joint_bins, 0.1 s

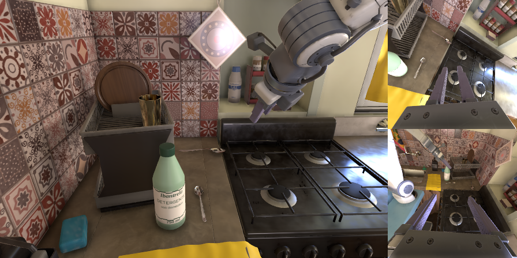R joints 4 2 102 62 90 73, 604 9 459, -5 89 -46, 100 7 3, 80. L joints 74 1 124 58 51 112, 538 493 296, 71 8 -70, 50 -76 42, 24. Torso joints 776. Camera 41 584 473, 91 11 -41, 12 -99 0

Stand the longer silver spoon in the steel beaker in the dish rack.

128 128 128 128 128 128 255 115 138 125 139 112 128 76 128
